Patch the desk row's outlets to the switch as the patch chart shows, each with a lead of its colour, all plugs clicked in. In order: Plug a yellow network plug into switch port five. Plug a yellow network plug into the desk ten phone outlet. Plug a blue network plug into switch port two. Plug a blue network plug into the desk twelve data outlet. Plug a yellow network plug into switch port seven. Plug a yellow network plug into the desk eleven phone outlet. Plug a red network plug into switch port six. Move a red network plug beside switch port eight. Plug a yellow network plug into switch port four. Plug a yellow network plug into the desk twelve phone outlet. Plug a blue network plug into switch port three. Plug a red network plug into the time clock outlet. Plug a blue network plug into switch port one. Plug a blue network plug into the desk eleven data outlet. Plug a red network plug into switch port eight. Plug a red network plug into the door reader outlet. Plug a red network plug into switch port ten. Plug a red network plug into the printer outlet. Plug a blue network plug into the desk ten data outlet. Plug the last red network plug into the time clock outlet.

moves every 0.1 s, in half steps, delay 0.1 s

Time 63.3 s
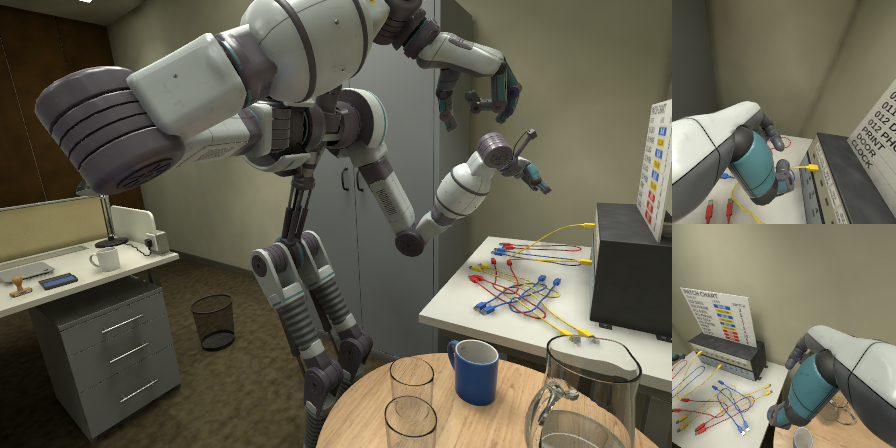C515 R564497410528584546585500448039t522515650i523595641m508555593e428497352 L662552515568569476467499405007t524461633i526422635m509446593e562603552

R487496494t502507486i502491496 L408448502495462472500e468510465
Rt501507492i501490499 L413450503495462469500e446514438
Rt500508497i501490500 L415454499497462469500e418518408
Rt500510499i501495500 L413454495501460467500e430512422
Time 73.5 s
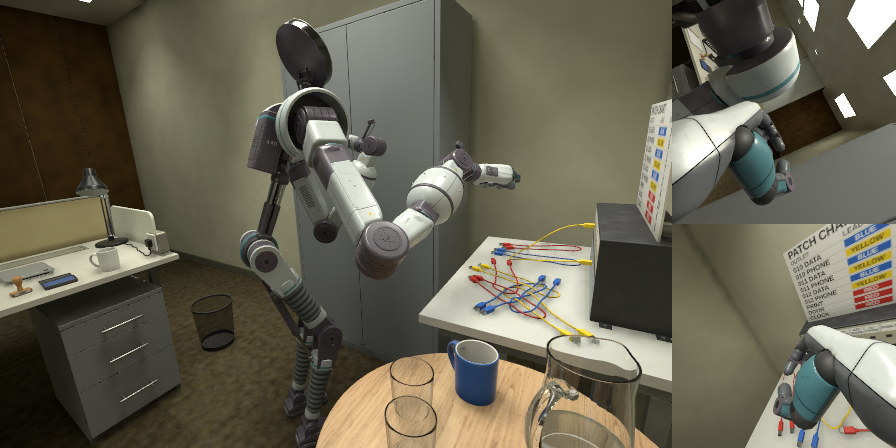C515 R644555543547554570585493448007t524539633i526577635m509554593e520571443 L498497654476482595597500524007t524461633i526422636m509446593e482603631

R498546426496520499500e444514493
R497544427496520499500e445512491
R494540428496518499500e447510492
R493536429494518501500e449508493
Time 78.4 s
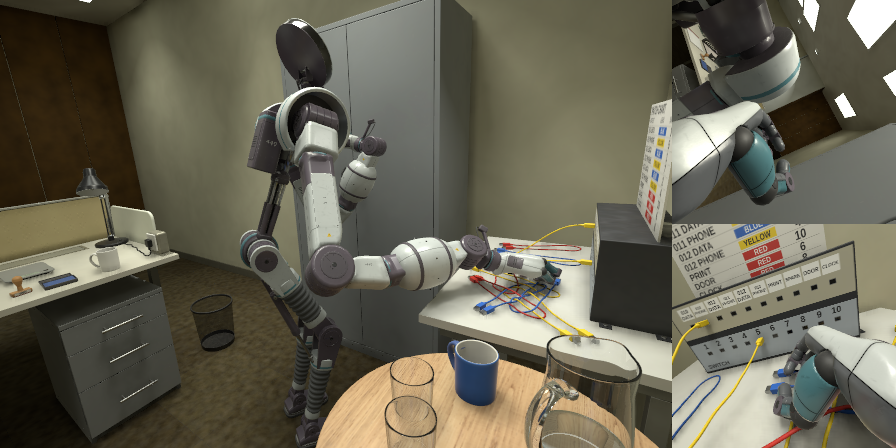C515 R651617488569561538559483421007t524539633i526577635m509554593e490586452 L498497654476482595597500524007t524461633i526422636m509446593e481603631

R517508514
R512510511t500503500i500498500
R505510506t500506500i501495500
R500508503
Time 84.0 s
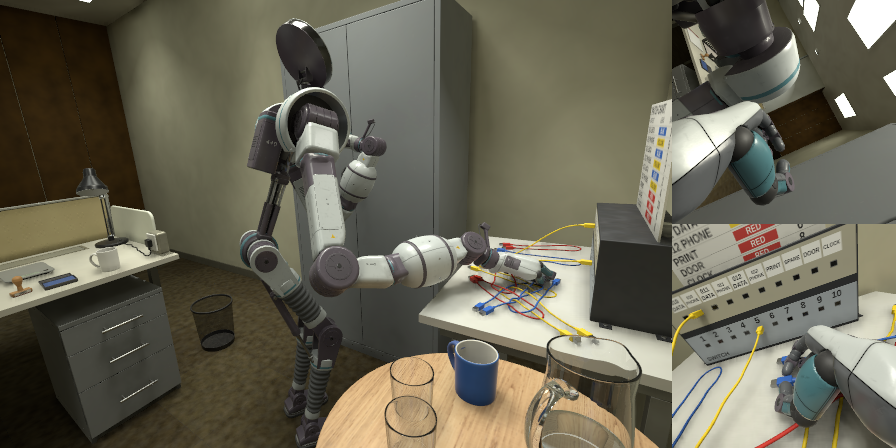C515 R651620493566563541556495418003t524542633i529575636m509555579e492587454 L498497654476482595597500524007t524461633i526422636m509446593e482604631

Rt500497500i499503499m500499502
R498502499500496500500m500499508
R499502494500488500500i498499500m500498512e506468460
R500504493502486501500m500500514
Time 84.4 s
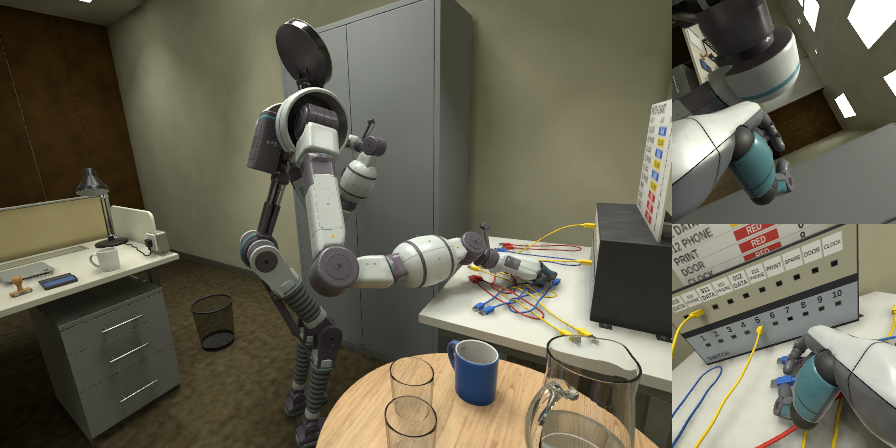C515 R650620493565564542558495419008t524538633i528579635m509554583e493584450 L498497654476482595597499524007t524461633i526422636m509446593e482604631

R503508495502492501500t500501500m500502513
R504510498i500499500m499503509
R503510500t500501500m499502504
Rt500504500m500501500
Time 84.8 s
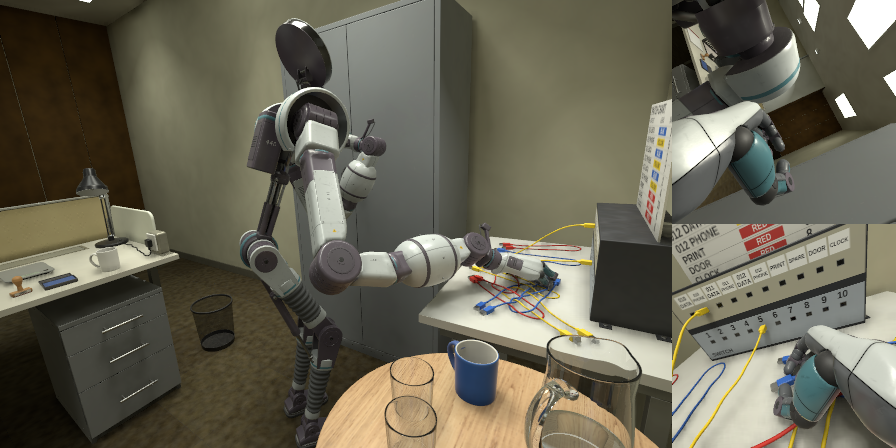C515 R650620493562564545562495422007t524539633i526579636m508553594e494582447 L498497654476482595597499524007t524461633i526422636m509446593e482603631

Rm500501499
Rt500502499i500496498m500501499
Rt501508496i501489495m500500497
R500510500t502515492i503482491m500500496
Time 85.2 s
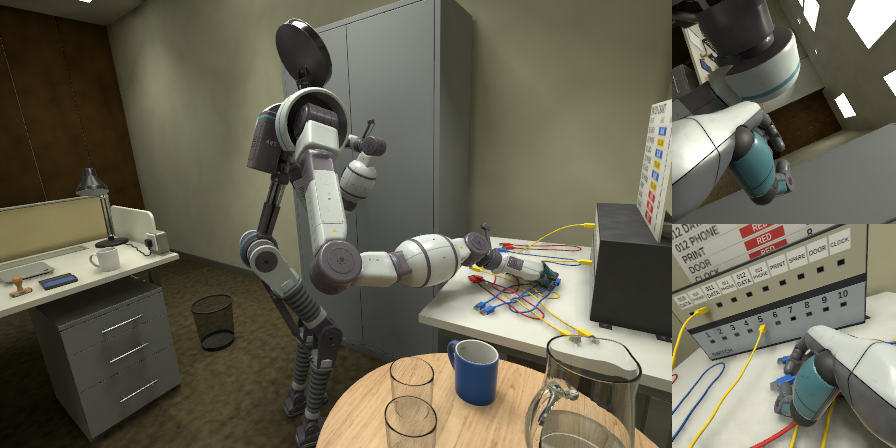C515 R651620493562564545562495422004t524541633i526578635m508554591e494581447 L498497654476482595597499524007t524461633i526422636m509446593e482604631

Rt503517492i504482491m500500496
Ri503483492m500500496
Rt503516492m500500496
Rt503516492i502483491m501500496
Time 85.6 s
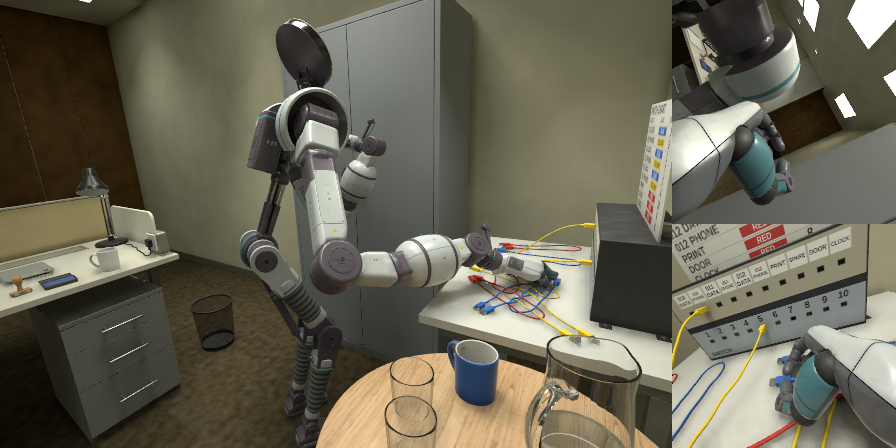C515 R651620493562564545562495422000t523544632i527575634m508554585e494581447 L498497654476482595597499524007t524461633i526422636m509446593e482603631

Rt503517492i504482491m501500496
hold
Rt503517491i501482490m500501497
hold
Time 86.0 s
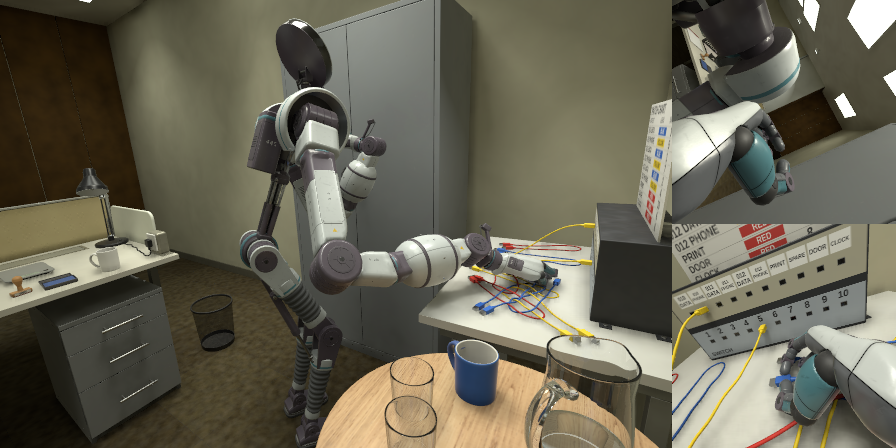C515 R651621493562564545563495422000t524545632i537572635m509554582e494581447 L498497654476482595597500524007t524461633i526422636m509446593e482604631

R497492498
R492464494t503517491i494483490m500501498
R493424495
R498392503t504513494i497485491m500501498e515456457
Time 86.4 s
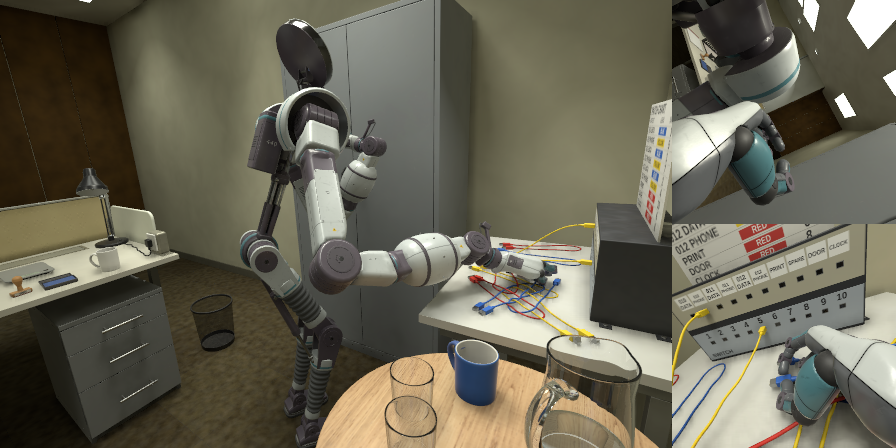C515 R650615492562564546562495422000t521546632i529574637m509556579e493578444 L499497654476482595597500524007t524461633i526422636m509446593e482604631

R505384518500506500500i503483490m500500499e532472476
R515392535500518500500t505515492i504481488e549506514
R524420546502532501500t504517491i503480487e570530546
R531448551502542501500e586552580
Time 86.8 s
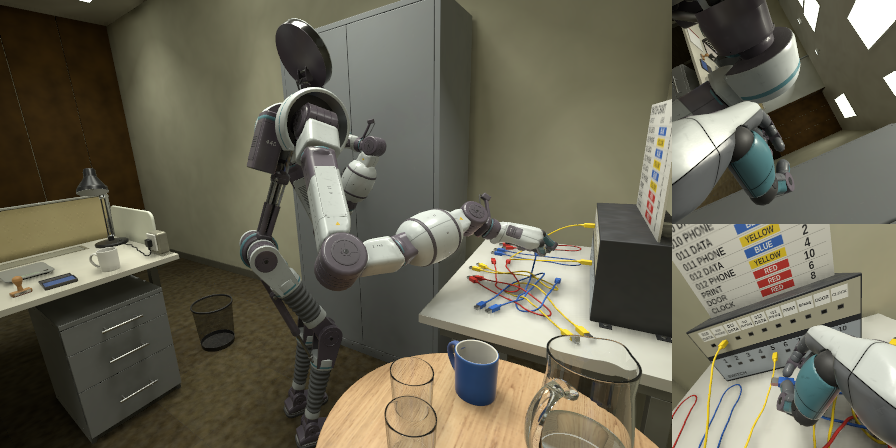C515 R651592496566563540555496416000t522545632i526574637m509556578e503578445 L498497653476482595597499524007t524461633i526422636m509446593e482603631

R534472553500548500500t504518490e589568613
R538488554501554498500m500500501e594568638
R543494554503556500500e599556652
R545508551503558500500e598542656
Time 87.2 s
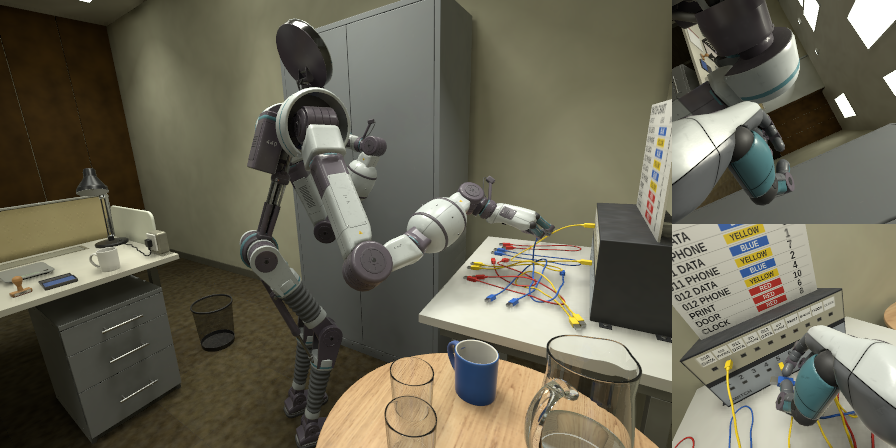C515 R659586506577563515521497402000t523546632i528574637m509556578e523591472 L498497653476482596597499524007t524461633i526422636m509446593e482603631

R547516548501560498500e597524655
R551522543500560500500e594506651
R552524537501560498500e591494656
R555530529501560498500e579486677
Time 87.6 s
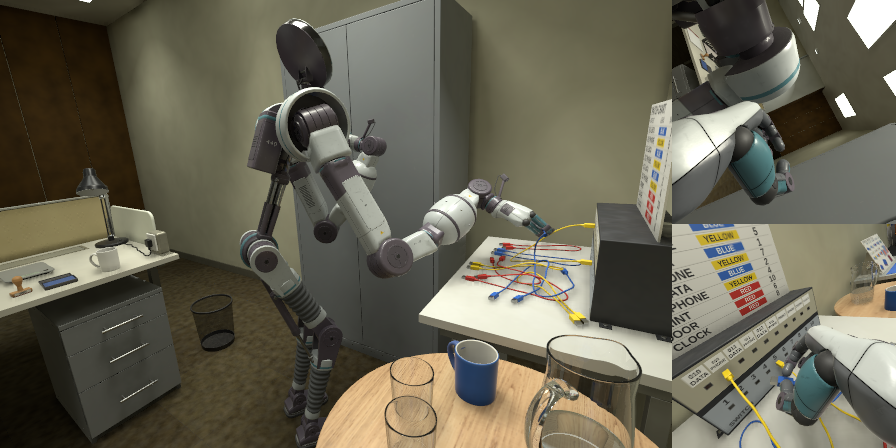C515 R670590514576562482477499403000t523546632i528574637m509556579e542594504 L498497654476482596597499524007t524461633i526422636m509446593e482603631

R556536524501558498500e580466668
R557538520500554497500
R556540510498550499500t504519490i503479487
R558542497500538500500
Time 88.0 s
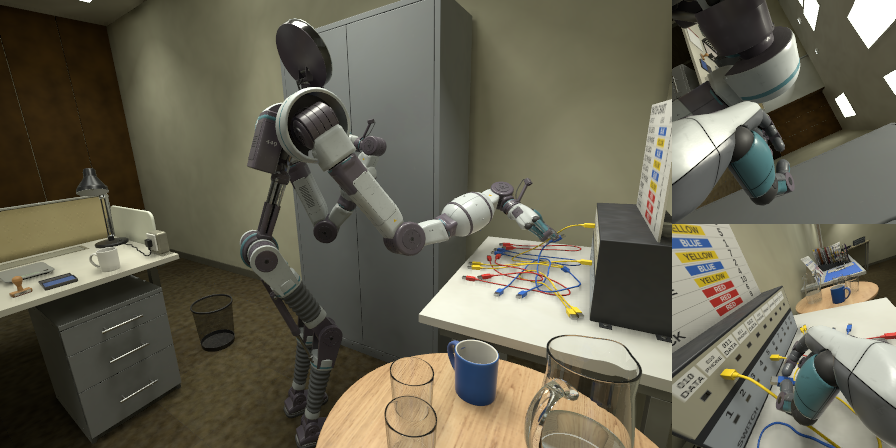C515 R681598516563561453440501420000t523546632i528574637m509556579e561583533 L498497654476482596597500524007t524461633i526422636m509446593e482603631

R561542486501526498500
R550536481503514500500
R537524482
R519512487
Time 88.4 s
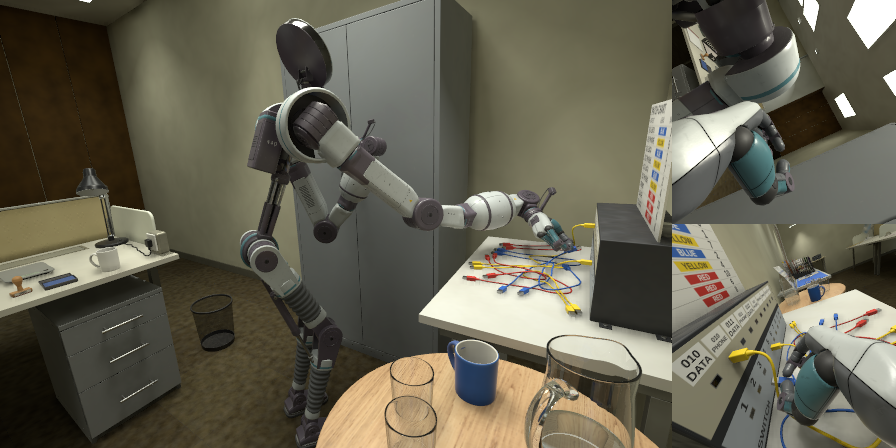C515 R692606513554561442427501432000t522546633i526574637m509556579e575568540 L499497654476482596597500524007t524461633i526422636m509446593e482603631

R506504495
R501500498t504515493i503483490m500500499
Rt504511495i503486492m500501498
Rt503509496i502488493m500500499
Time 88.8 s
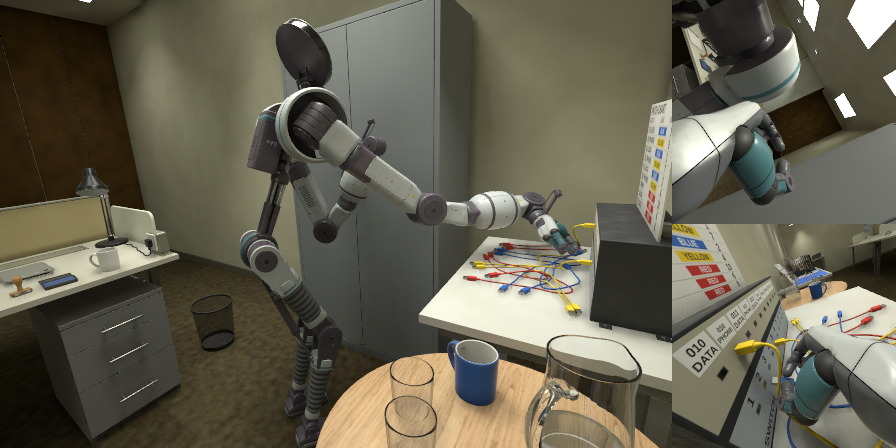C515 R694607512555561443427501431000t522545633i526574637m509556578e576567539 L498497654476482595597500524007t524461633i526422636m509446593e482603631

hold
hold
hold
hold
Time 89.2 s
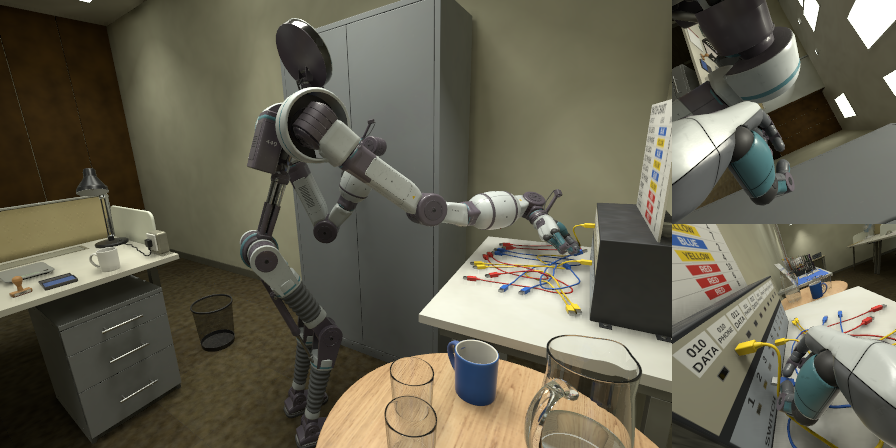C515 R694607512555561443427501431000t522545633i526574637m509556578e576567539 L498497654476482595597500524007t524461633i526422636m509446593e482603631

hold
hold
hold
hold
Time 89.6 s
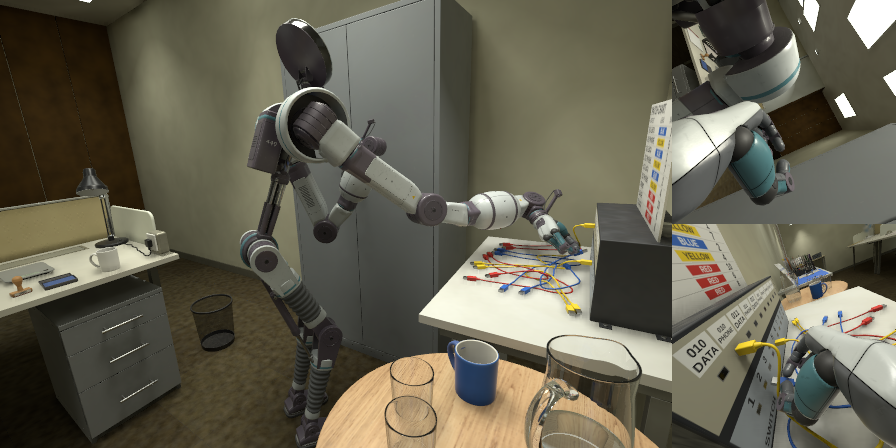C515 R694607512555561443427501431000t522545633i526574637m509556578e576567539 L498497654476482595597500524007t524461633i526422636m509446593e482603631

R508496499506498509500
R512494496513498519500
R515490496516498523500t504512495i503487493m500500501
R513494495515498520500t504511495
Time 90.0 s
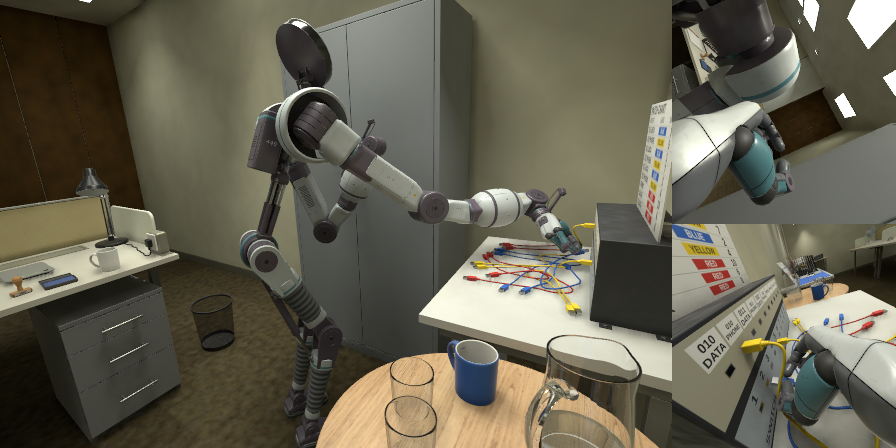C515 R695607512549570448428499430000t522545633i526574637m509556578e580562540 L498497654476482595597499524007t524461633i526422636m509446593e482603631

R508496496511498512500i502488493
R503498500t502510495
Ri501489494
Ri502489494
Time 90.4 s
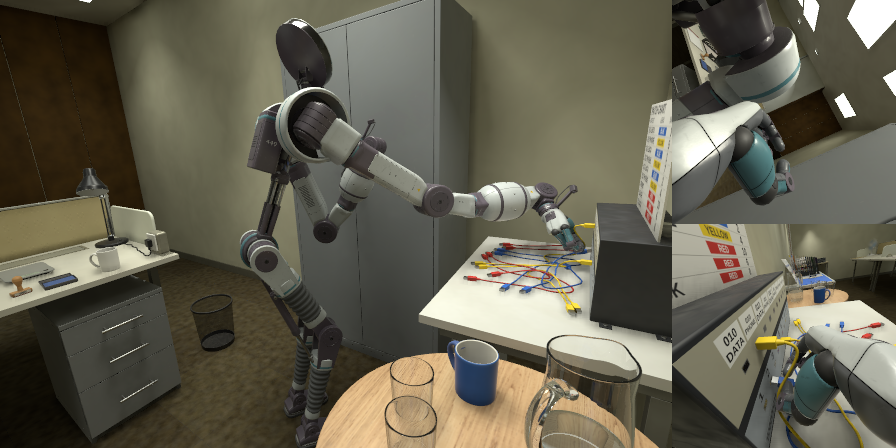C515 R697606511544576453429498429000t522545633i526573637m509556579e582560539 L498497654476482595597500524007t524461633i526422636m509446593e482603631

hold
hold
hold
hold
R496500502
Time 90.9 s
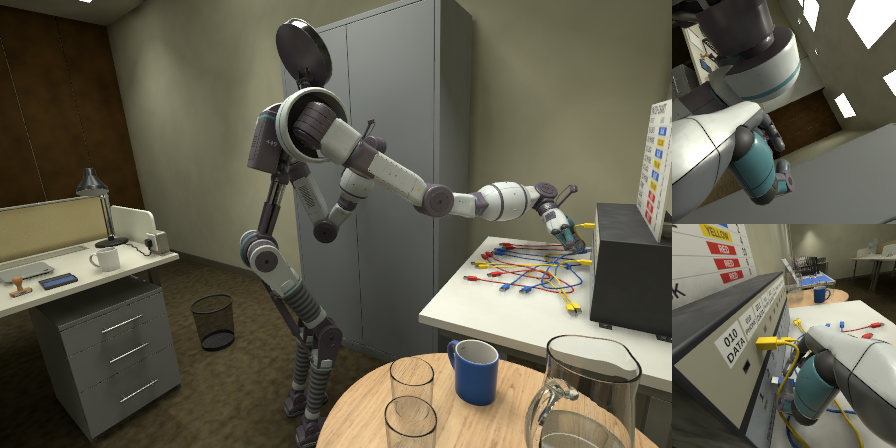C515 R697606511545576453429498429000t522545633i526573637m509556579e582560539 L498497654476482595597500524007t524461633i526422636m509446593e482603631

R495500504
R495498504502492504500
R496494502503484507500
R497496498502488504500
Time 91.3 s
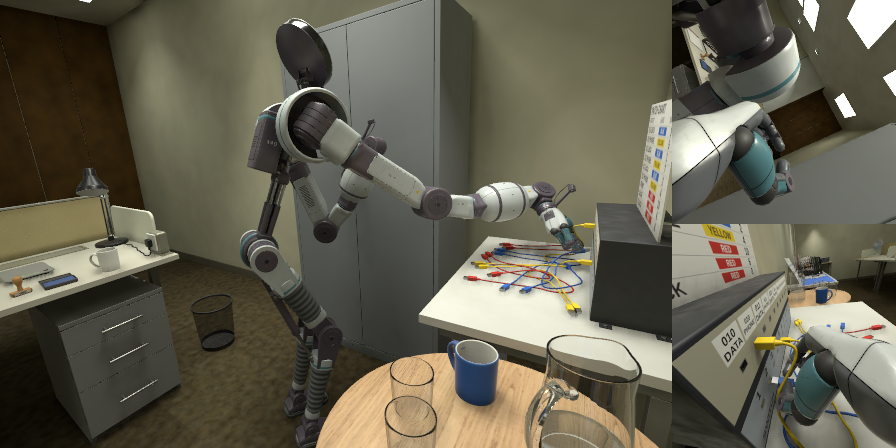C515 R696606512545578457434497425000t522545633i527573637m509556579e579564538 L498497654476482595597500524007t524461633i526422636m509446593e482603631

hold
R502500501
hold
hold
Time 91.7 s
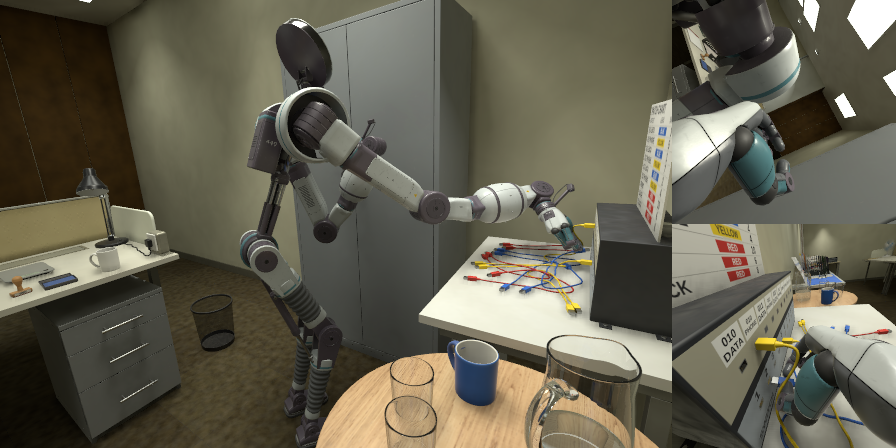C515 R696606512546578458435497424000t522545633i527573637m509556579e578565538 L498497654476482595597500524007t524461633i526422636m509446593e482603631

hold
hold
hold
hold
hold
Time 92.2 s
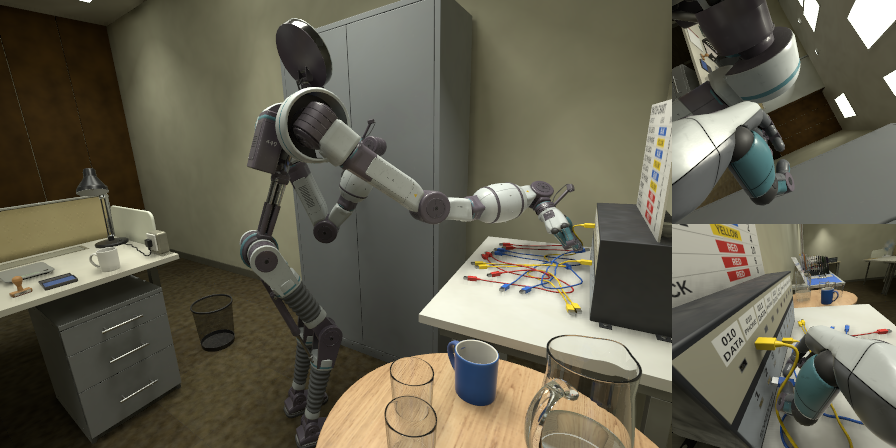C515 R696606512546578458435497424000t522545633i527573637m509556579e578565538 L498497654476482595597500524007t524461633i526422636m509446593e482603631

hold
hold
hold
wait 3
R501502498500504500500
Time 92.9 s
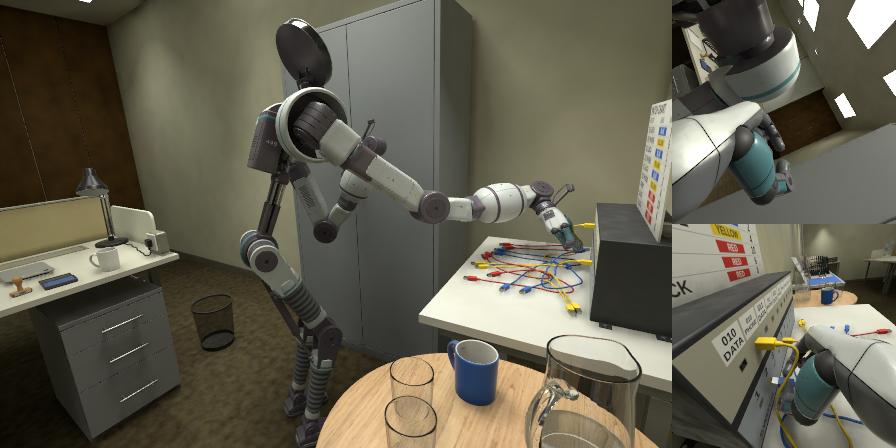C515 R696606512546578458435497424000t522545633i527573637m509556579e578565538 L498497654476482595597500524007t524461633i526422636m509446593e482603631

R504506498500506500500
R507504497500506500500
R508502496
R506498495
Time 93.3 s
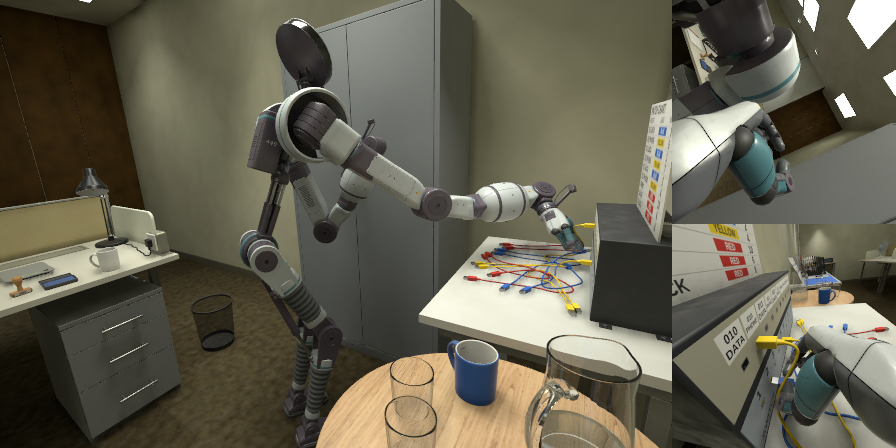C515 R696607512544578456432497426000t522545633i527573637m509556579e581561539 L498497654476482595597500524007t524461633i526422636m509446593e482603631

R505496496
R505494496t504512494i503486492
R505492496t504514493i503484491
R505496496t505516492i504483490
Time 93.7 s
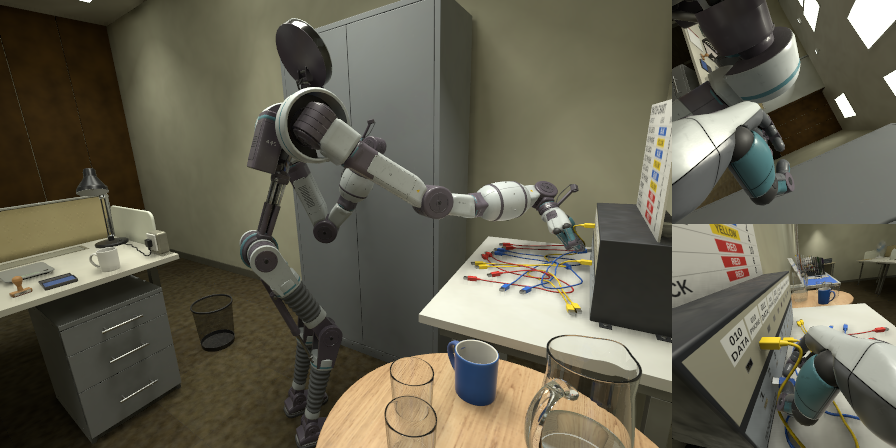C515 R697606511544578456432497426000t522545633i527574637m509556579e581561538 L498497654476482595597499524007t524461633i526422636m509446593e482603631

Rt505518491i504481489
Rt505519490i503479487
Rt505518490i500478486
Rt506516492i503479487
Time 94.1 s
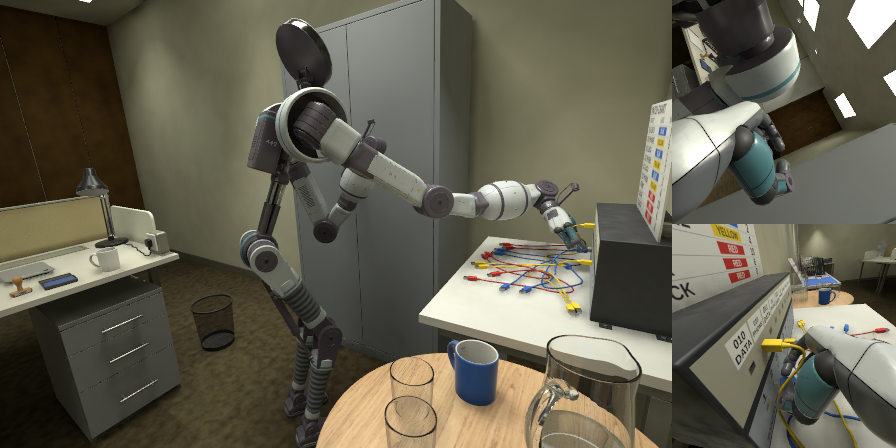C515 R698605511544578456432497426000t520547632i527574638m509556579e581560538 L498497654476482595597500524007t524461633i526422636m509446593e482603631

Rt506514493i503481488m500500499
Rt505510496i502485491
R496500502t505508497i503487492
R491500506
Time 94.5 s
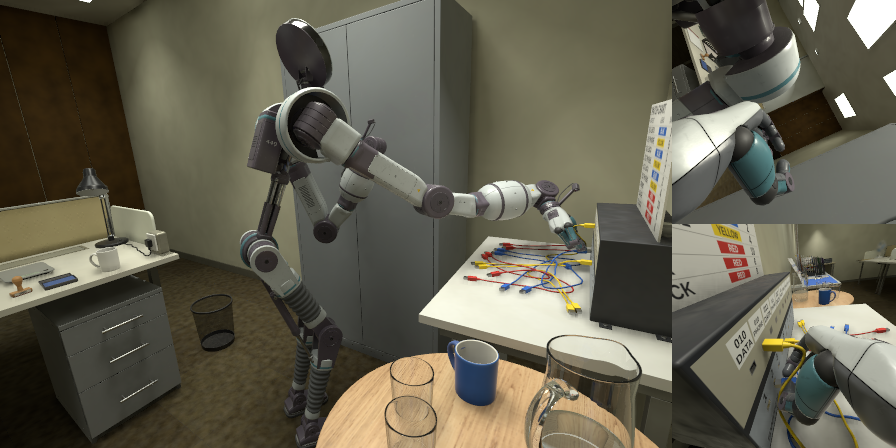C515 R698605511544578456432497426000t521547632i526575639m509556578e581561538 L498497654476482595597500524007t524461633i526422636m509446593e482603631

R490500508
R494498505
hold
hold
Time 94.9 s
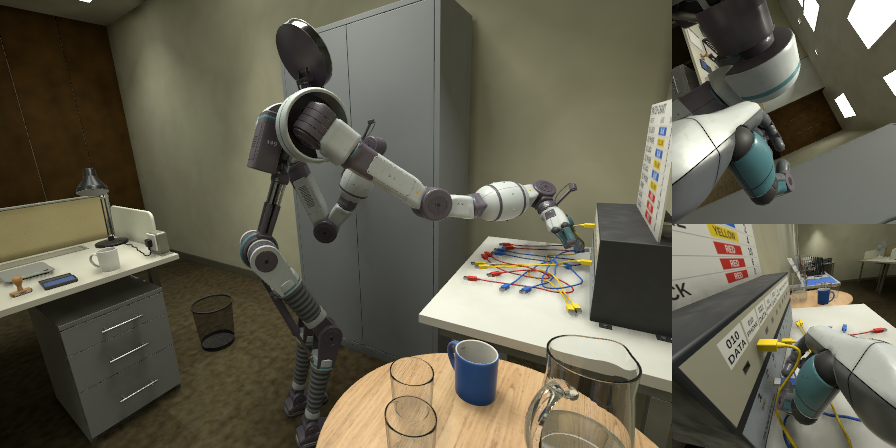C515 R696605512544578456432497426000t523546634i527574637m509556578e580562539 L498497654476482595597500524007t524461633i526422636m509446593e482603631

hold
hold
hold
R500500500
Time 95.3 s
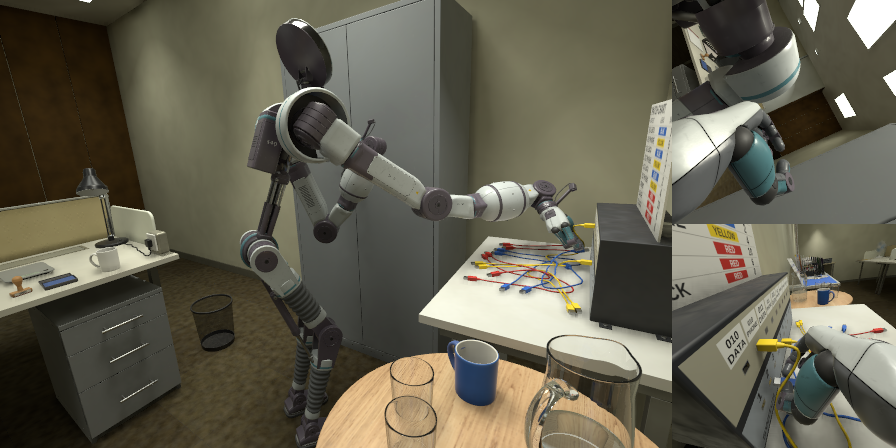C515 R696605512544578456432497426000t523545634i527574637m509556578e580562539 L498497654476482595597500524007t524461633i526422636m509446593e482603631

hold
hold
hold
hold
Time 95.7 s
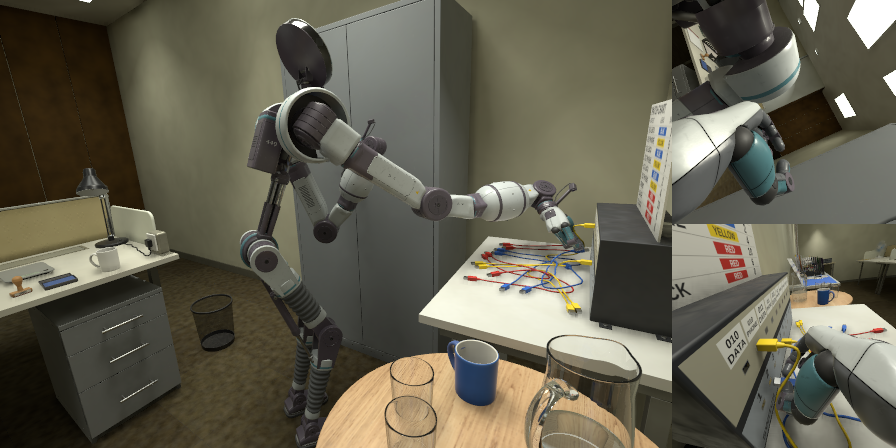C515 R696605512544578456432497426000t523545634i527573637m509556578e580562539 L498497654476482595597500524007t524461633i526422636m509446593e482603631

R501500498500502500500
R505500496500504500500
R508498496500506500500
R511498495
R509500494
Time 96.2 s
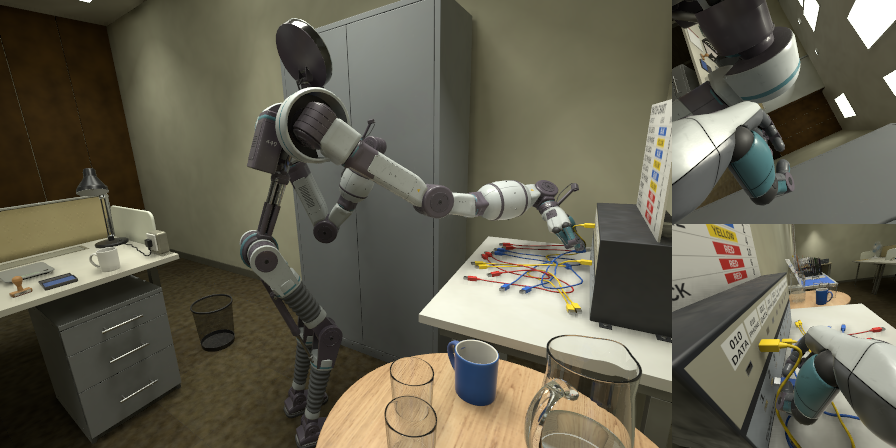C515 R697605511543578455430497429000t523545634i527573637m509556578e583558539 L498497654476482595597500524007t524461633i526422636m509446593e482603631

R506498495
R506498495t503512494i502486492m500500501
R506498495t504514493i503484491
Rt504516492i503482490
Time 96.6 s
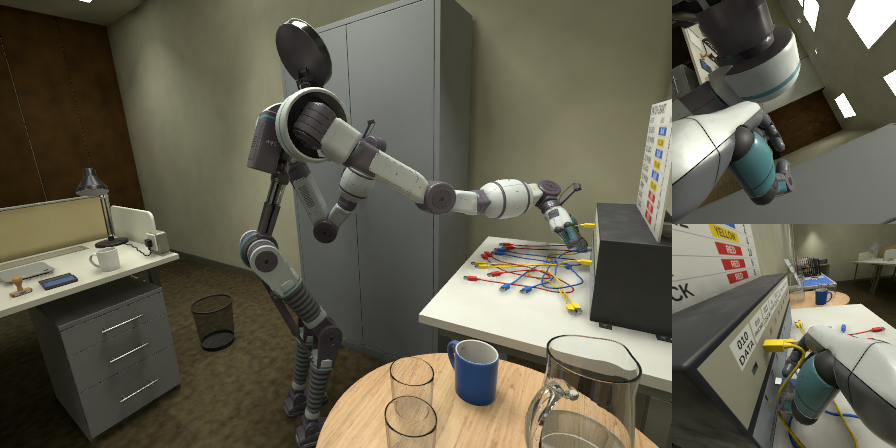C515 R698605511543578455430497429000t522545634i527573637m509556578e584557539 L498497654476482595597500524007t524461633i526422636m509446593e482603631

Rt505518490i503481488
Rt506520489i502479487
Rt506521488i504478486
hold
